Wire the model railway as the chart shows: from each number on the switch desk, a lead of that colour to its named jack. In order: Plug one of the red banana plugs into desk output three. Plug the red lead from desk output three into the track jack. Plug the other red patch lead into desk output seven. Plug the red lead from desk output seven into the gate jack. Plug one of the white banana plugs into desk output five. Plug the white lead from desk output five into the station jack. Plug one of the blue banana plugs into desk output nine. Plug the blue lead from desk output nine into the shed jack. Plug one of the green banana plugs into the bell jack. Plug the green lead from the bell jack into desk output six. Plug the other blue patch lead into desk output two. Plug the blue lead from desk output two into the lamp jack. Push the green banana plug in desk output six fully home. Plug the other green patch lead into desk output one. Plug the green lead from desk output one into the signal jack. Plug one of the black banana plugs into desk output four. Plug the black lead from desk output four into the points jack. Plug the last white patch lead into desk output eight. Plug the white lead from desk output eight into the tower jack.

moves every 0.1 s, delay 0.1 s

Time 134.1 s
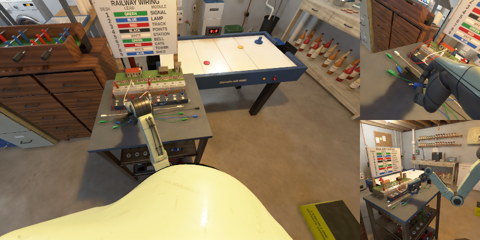C555 R437654360484599498459495591000t523541629i525567631m508553577r487550569e487659277

R545479515508501486500m500501499r500501499
R545479516508500485500
R542480520507500485500
R539480525507501486500
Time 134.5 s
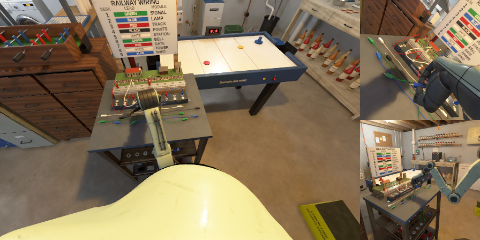C555 R457645368505599510459493591000t523541629i525567631m508554576r487551567e488657284

R534481532508501486500
R527482538508500486500
R519484544508500486500
R511486548509501486500
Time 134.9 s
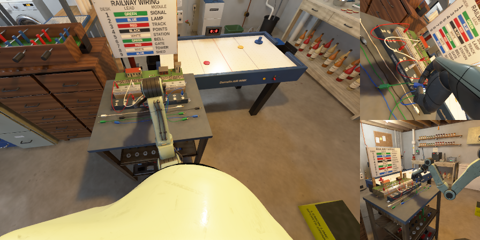C555 R472637383525595521458492590000t523541629i525567631m508554576r487551567e488652293

R505489549509501486500
R501490549509500486500
R500490550510500486500
R500491551510500486500
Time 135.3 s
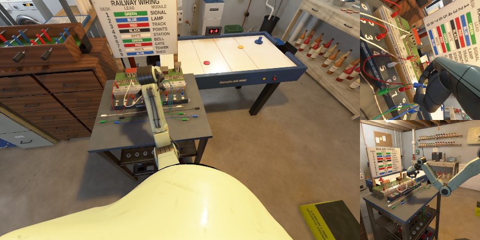C555 R475631406545584531457490590000t523541629i525567631m508554576r487551567e485645303

R500495551509500486500
R499501549509500487500
R499515540510500487500
R500529528510499486500
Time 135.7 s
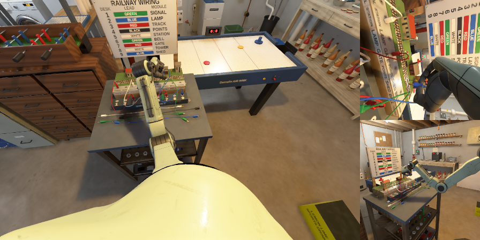C555 R476630428561569539456489589000t523541629i525567631m508554576r487551567e480637310

R500533514510499486500
R498528503509499488500
R498517499506499493500
Rt502520489i504480487
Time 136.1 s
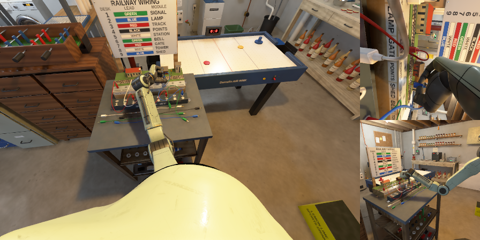C555 R477642433573551546453487588000t523541629i525567631m508554576r487551567e479641306

hold
Rt501517492i503483490m500500499r500501499
R500500500500500499500t501513494i502487493m500501498
R500502499t501510495i502489494m500500499
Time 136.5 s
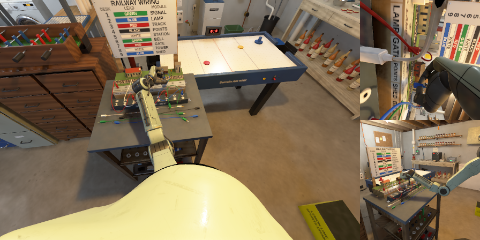C555 R477642433573550547453486587000t522541629i524567632m508554575r487552567e479642304

R500504499
R500505499m500500501
R500505499
R500505500
